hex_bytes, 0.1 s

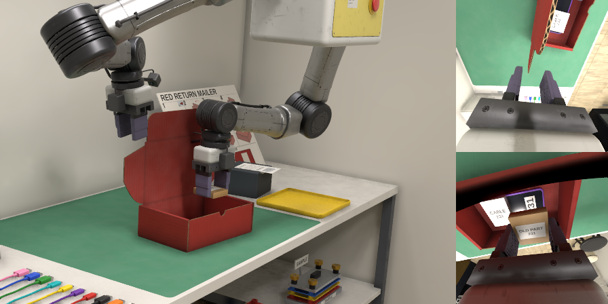R -8 441 1731, 0 100 0, 63 -1 78, 53. L -190 300 1636, 11 99 13, 78 -1 -63, 34. Camera 546, 1 20 98, 100 -7 0

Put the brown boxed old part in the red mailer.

8027FF86F80080080075C800800800800800800A22
